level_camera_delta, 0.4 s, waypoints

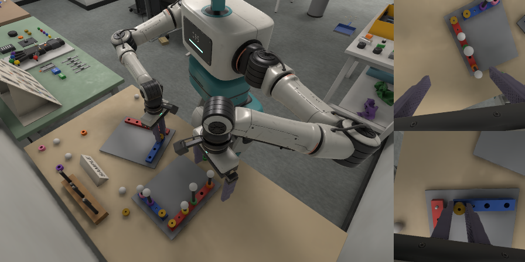R -158 759 595, 0 100 0, -50 0 -87, 25. L 42 576 301, 0 100 0, -52 0 85, 128. Base. Camera 804, 0 77 63, 100 0 0

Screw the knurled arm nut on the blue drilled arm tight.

R500500500500602500495 L500500500 B500500500
